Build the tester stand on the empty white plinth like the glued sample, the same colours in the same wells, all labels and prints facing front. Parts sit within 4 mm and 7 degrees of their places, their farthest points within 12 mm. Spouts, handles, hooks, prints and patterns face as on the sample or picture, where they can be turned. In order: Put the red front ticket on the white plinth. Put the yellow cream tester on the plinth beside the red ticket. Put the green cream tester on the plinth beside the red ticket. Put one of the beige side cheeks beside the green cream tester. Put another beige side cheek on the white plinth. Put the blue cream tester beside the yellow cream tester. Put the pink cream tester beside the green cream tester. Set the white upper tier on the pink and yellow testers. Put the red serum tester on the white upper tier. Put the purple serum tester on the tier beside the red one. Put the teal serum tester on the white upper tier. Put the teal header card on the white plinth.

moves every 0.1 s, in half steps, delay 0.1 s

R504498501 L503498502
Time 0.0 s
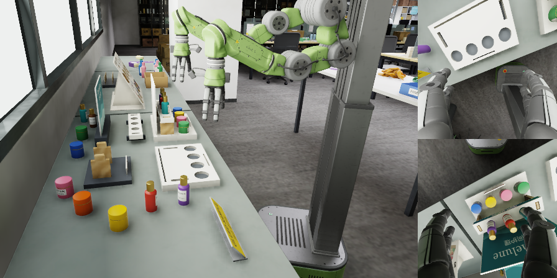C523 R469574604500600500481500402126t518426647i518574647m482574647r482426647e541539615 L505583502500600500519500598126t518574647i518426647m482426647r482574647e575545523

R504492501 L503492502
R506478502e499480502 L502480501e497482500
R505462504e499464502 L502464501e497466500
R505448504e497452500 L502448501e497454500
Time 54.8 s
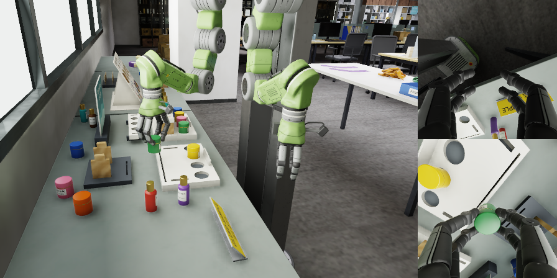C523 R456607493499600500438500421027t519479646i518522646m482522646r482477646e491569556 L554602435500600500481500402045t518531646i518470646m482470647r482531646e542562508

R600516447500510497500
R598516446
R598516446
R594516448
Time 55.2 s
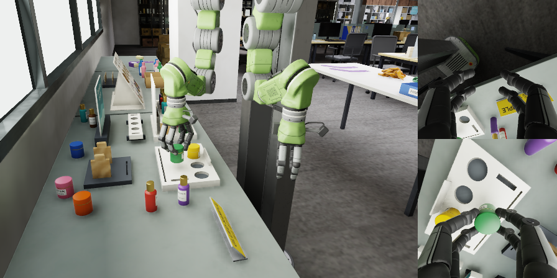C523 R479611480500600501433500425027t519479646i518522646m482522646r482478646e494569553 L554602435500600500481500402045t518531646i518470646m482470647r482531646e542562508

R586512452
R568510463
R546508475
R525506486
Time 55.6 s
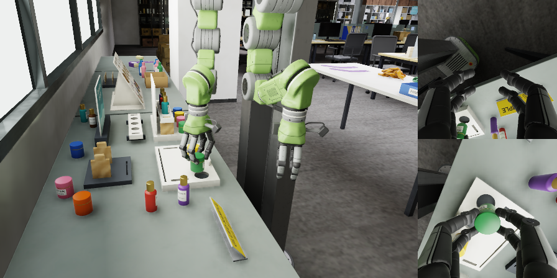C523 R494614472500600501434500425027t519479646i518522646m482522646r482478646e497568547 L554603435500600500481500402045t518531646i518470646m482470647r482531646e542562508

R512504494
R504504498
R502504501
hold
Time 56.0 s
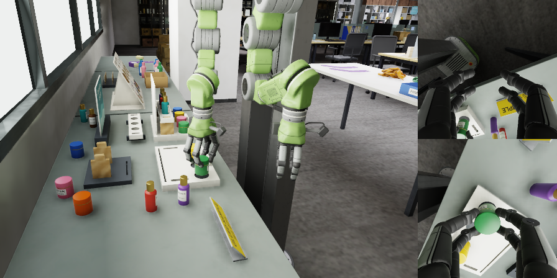C523 R495615471500600500433500425027t519479646i518522646m482522646r482478646e497568546 L554602435500600500481500402045t518531646i518470646m482470647r482531646e542562508

hold
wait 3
R498500503
hold
hold
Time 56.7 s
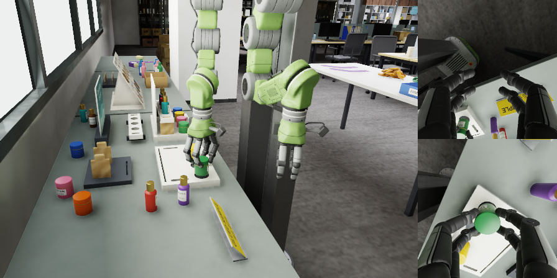C523 R495615471500600500434500425027t519479646i518522646m482522646r482478646e497568546 L554602435500600500481500402045t518531646i518470646m482470647r482531646e542562508

hold
R500502503
R503506502499502502500
R503510502
R500514503
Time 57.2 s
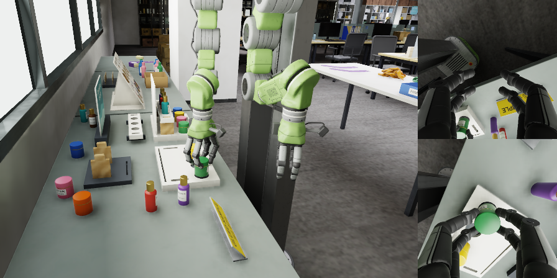C523 R495616471500600500433500426027t519479646i518522646m482522646r482478646e497568547 L554602435500600500481500402045t518531646i518470646m482470647r482531646e542562508

R500514503t499507498i501488496m501488496r501513496
R499514502
hold
hold
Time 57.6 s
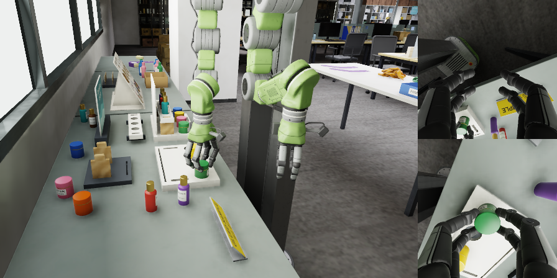C523 R495619471500600500433500426027t518478646i518522646m482523646r482477646e497568547 L554602435500600500481500402045t518531646i518470646m482470647r482531646e542562508

hold
R502500501t500506498i501491497m501491497r501510497
Rt500502499i500497499m500497499r500503499
Rt500499500i500501500m500501500r500499500
R500500503t500498500i500501500m500501500r500499500
Rt500498500i500502500m500501500r500498500
Rt500498500i500502500m500502500r500498500
Rt500496500i500504500m500504500r500496500
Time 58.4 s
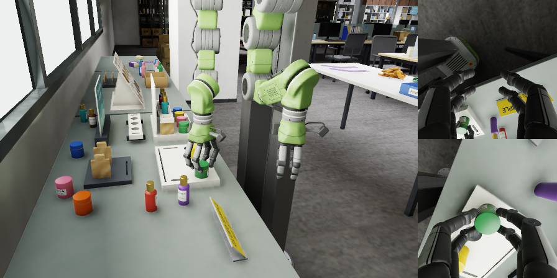C523 R495619471500600500433500426032t519476646i518524646m482525646r482475646e497568548 L554602435500600500481500402045t518531646i518470646m482470647r482531646e542562508

Rm500504500
Rm500502500r500498500
hold
Rt500499500i500501500
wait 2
R500480503t500498500i500503500m500502500r500498500
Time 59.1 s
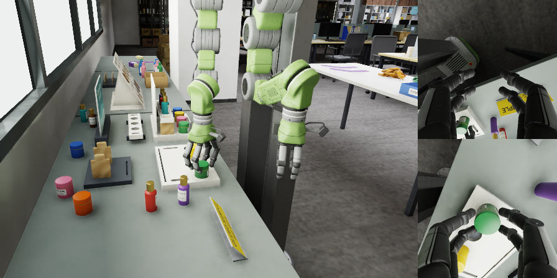C523 R495619471500600500433500426040t519472646i518528646m482528646r482472646e497569548 L554602435500600500481500402045t518531646i518470646m482470647r482531646e542562508

R496458502
R480444500r500498500
R456442499500496500500t500502500i500497500m500497500r500503500
R426452499500484500500t500504500i500495500m500495500r500505500
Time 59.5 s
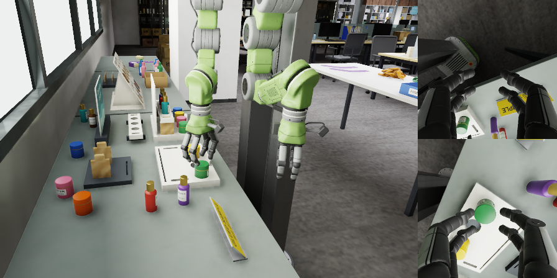C523 R493611471500600499433499426044t519470646i518530646m482530646r482470646e497567547 L554602435500600500481500402045t518531646i518470646m482470647r482531646e542562508

R402464497503472500500
R389478494502464501500t500504500i500496500m500495500r500505500
R385486496500458500500t500504500i500496500r500504500
R387492497500452500500t500501500i500499500m500500501r500500501
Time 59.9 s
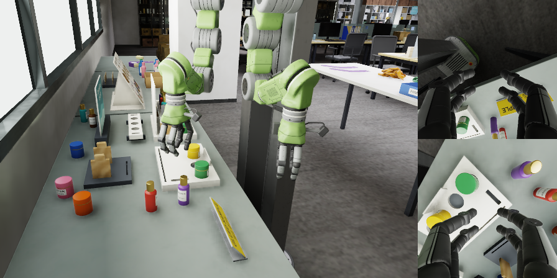C523 R472604470500600500450500413034t519475646i518525646m482524646r482476646e491564542 L554602435500600500481500402045t518531646i518470646m482470647r482531646e542562508

R388494499499450502500t500503500i500495499m500495499r500505499
R387498500499450502500t500501500i500499500m500499500r500501500
R387500500500450503500t500502500i500497500m500496499r500504499
R388500499500450503500t500505499i500492498m500492498r500508498
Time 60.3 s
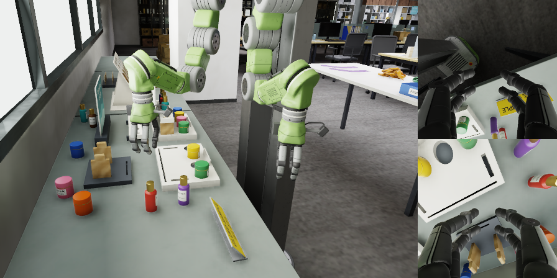C523 R445604469501600500489500401028t519478646i518522646m482521646r482479646e480562534 L554602435500600500481500402045t518531646i518470646m482470647r482531646e542562508

R390500497499454502500t500501500i500499500m500498500r500502500
R394500498499460502500t500499501i500502501m500503501r500497501
R402500497499466502500
R426498499499478502500
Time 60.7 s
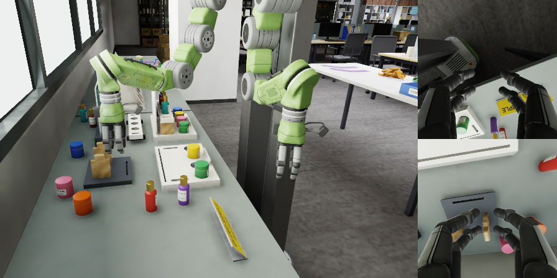C523 R422604468501600501518500402026t519479647i518521646m482520646r482480646e467556528 L554602435500600500481500402045t518531646i518470646m482470647r482531646e541562508

R450498500499488502500
R472498501
R486498499
R493498500500500503500
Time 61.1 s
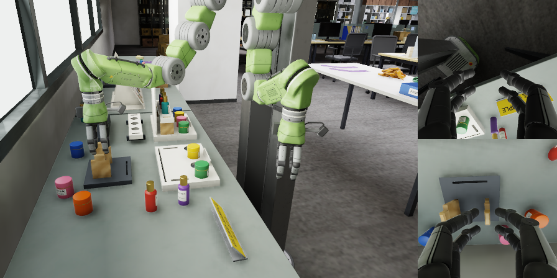C523 R414604468501600500524500403027t519478647i518521647m482522647r482478647e463553526 L554602435500600500481500402045t518531646i518470646m482470647r482531646e541562508

R494498501
hold
hold
hold
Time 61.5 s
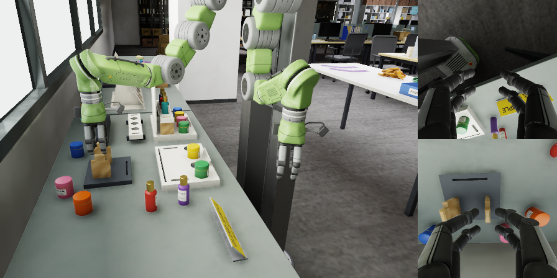C523 R414604468500600501524501403027t519478647i518521647m482522647r482478647e462553526 L554602435500600500481500402045t518531646i518470646m482470647r482531646e541562508

R500520503
R499542502
R500556503
R502556501t500503500i500497500m500497500r500503500
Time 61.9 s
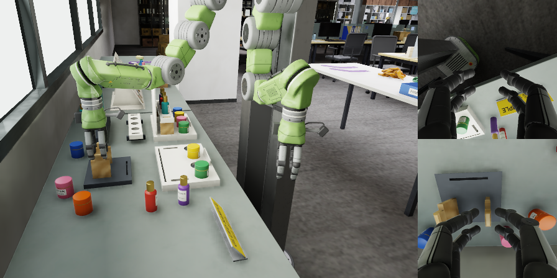C523 R413610468500600501524501403027t519478647i518521647m482522647r482478647e463553526 L554602435500600500481500402045t518531646i518470646m482470647r482531646e541562508

R502544501t500505500i500495500m500495500r500505500
R502528501t500505500i500495500m500495500r500505500
Rt500505500i500495500m500495500r500505500
R502504504t500505500i500495500m500495500r500505500
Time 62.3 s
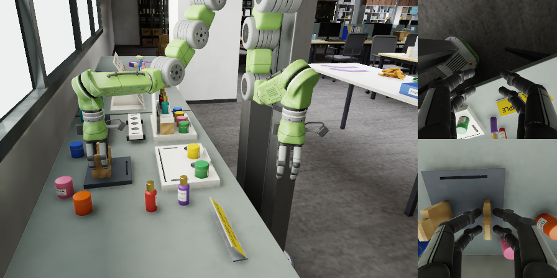C523 R413618468500600501524501403018t519483647i518517647m482517647r482483647e463554526 L554602435500600500481500402045t518531646i518470646m482470647r482531646e541562508

Rt500505500i500495500m500495500r500505500
Rt500505500i500495500m500495500r500505500
Rt500501500i500495500m500495500r500505500
Rt500506498i500492497m500492497r500507497
R502496501t500517492i500476488m500477488r500523488
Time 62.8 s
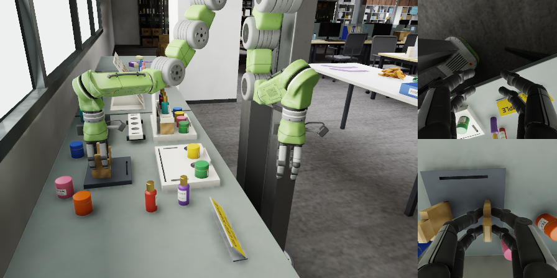C523 R413618468500600501524501403009t519488647i518513647m482513647r482488647e463554527 L554602435500600500481500402045t518531646i518470646m482470647r482531646e541562508

R502486501t500527484i500464476m500464476r500536476
R503472500t500529481i500460472m500461472r500539472
R513466500t500528482m500462473r500539473
R530464497i500461473m500462474r500538474
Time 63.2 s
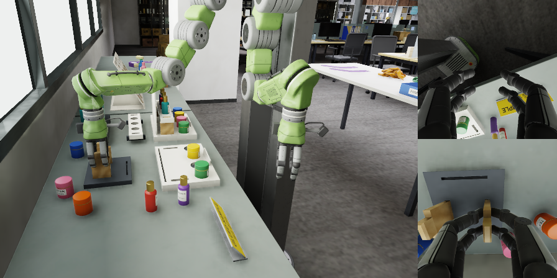C523 R414615468500600500524500403005t519490646i518511646m482511646r482490646e464554527 L554602435500600500481500402045t518531646i518470646m482470647r482531646e541562508

R560466493
R586464485
R604468485
R611472486e551522509
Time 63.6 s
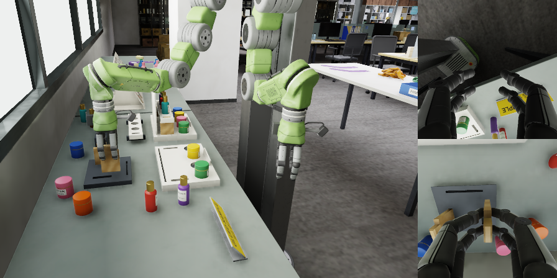C523 R425609466500600500524500403005t519490646i518511646m482511646r482490646e469557528 L554602435500600500481500402045t518531646i518470646m482470647r482531646e541562508

R611484489e550522510
R612494491501502498500e550520513
R615504494e550518517
R615512497500502497500e547518521
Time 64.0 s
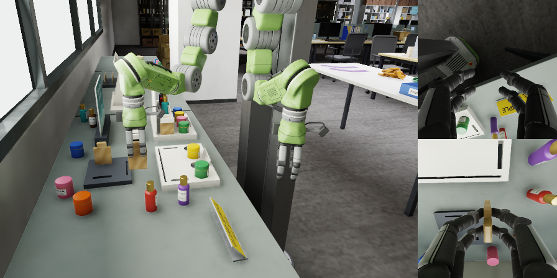C523 R448605463499600500523500403005t519490646i518511646m482511646r482490646e480562531 L554602435500600500481500402045t518531646i518470646m482470647r482531646e542562508

R608520499e543516522
R596524502e537514520
R573522503e528510516
R550516503e519506512
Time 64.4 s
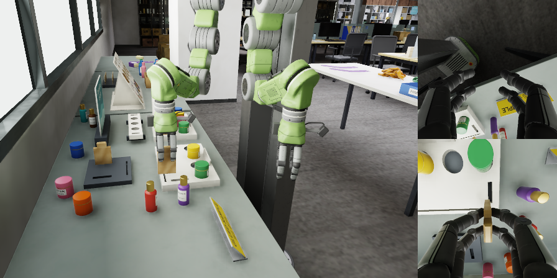C523 R470608463500600500522500403005t519490646i518511646m482511646r482490646e489565535 L554602435500600500481500402045t518531646i518470646m482470647r482531646e542562508

R529510502e509504504
R515508504
R506506502
R502504501
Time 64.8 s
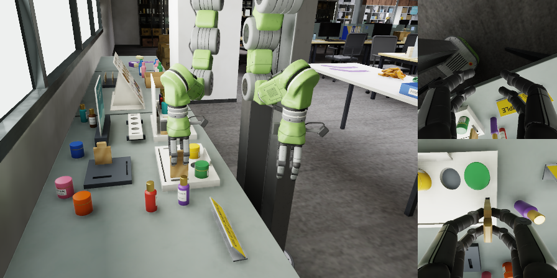C523 R477612463500600500522500403005t519490646i518511646m482511646r482490646e492566537 L554602435500600500481500402045t518531646i518470646m482470647r482531646e542562508

hold
hold
hold
R500502503498498499500
R502508504498496499500
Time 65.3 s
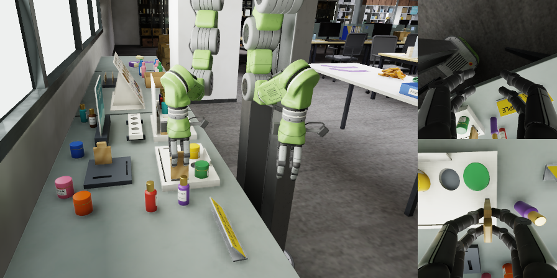C523 R477612463500600500523500403005t519490646i518511646m482511646r482490646e491566537 L554602435500600500481500402045t518531646i518470646m482470647r482531646e542562508

R502510504
R502510501
R502512501t500527484i500460472r500538475
R502514501
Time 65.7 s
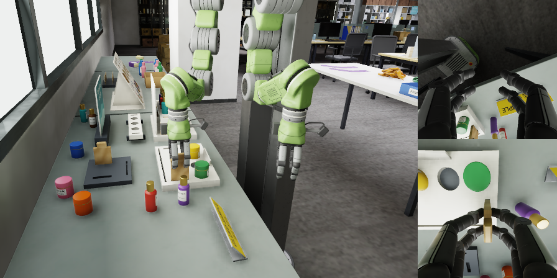C523 R478614463501600500524499403005t519490646i518511646m482511646r482490646e492567537 L554602435500600500481500402045t518531646i518470646m482470647r482531646e542562508

R500510503499500502500
hold
hold
hold
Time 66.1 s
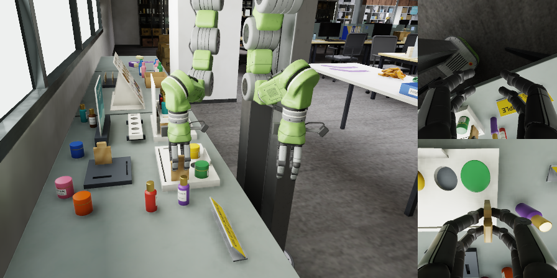C523 R478616463500600499524499403005t519490646i518511646m482511646r482490646e492567538 L554602435500600500481500402045t518531646i518470646m482470647r482531646e542562508

R500510503
R500514503
R500518503
R500518503
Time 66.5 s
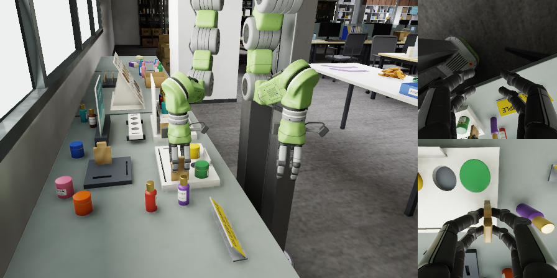C523 R478617463500600499524499403005t519490646i518511646m482511646r482490646e492567538 L554602435500600500481500402045t518531646i518470646m482470647r482531646e542562508

hold
hold
hold
R500504503t500521489i500468481m500470482r500530483
R500500503t500507497i500488496m500489496r500511496
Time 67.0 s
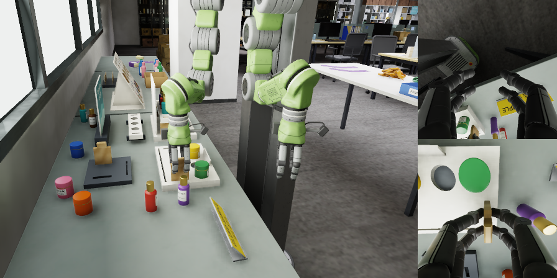C523 R478618463500600499524499403005t519490646i518511646m482511646r482490646e492567538 L554602435500600500481500402045t518531646i518470646m482470647r482531646e542562508

Rt500499500i500500501m500500501r500500501
R500500503t500499500i500501500m500501500r500499500
Rt500499499i500501499m500501499r500499499
Rt500499499i500502499m500502499r500499499
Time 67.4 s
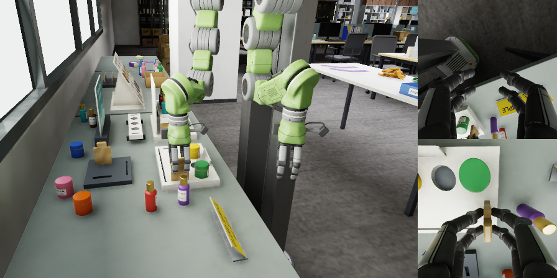C523 R478618463500600499524499403010t519488646i518513647m482513647r482487647e492567538 L554602435500600500481500402045t518531646i518470646m482470647r482531646e542562508

Rt500497499i500503499m500503499r500497499
Rt500497500i500503500m500503500r500497500
R502492501t500496500i500504500m500504500r500496500
R502474501t500495501i500505501m500505501r500495501
